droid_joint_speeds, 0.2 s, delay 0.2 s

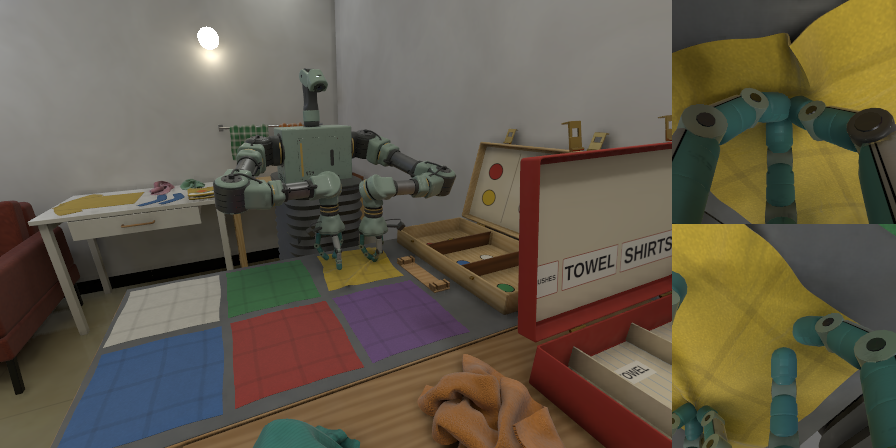R joints 79 24 -93 122 -138 108 64, 371 -60 36, 0 0 -100, -100 0 0, 53, tips 0 -72 147, 13 8 146, -13 8 146. L joints 71 28 -86 119 -146 114 52, 394 83 15, 0 0 -100, 100 0 0, 1, tips 0 9 146, 9 1 144, -4 -6 145. Torso joints 290. Base. Camera 1243 -359 484, -88 32 -34, 35 93 -3

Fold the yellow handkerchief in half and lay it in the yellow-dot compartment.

[0.00, 0.00, 0.00, -0.02, 0.01, -0.01, -0.02, 0.63, 0.000, 0.000, 0.000, 0.000, 0.000, 0.000, 0.000, 0.000, 0.000, 0.00, 0.00, 0.00, -0.02, 0.01, -0.01, -0.01, 0.79, 0.000, 0.037, -0.004, 0.000, 0.000, 0.000, 0.000, 0.000, 0.000, 0.000, 0.000, 0.000, 0.00]
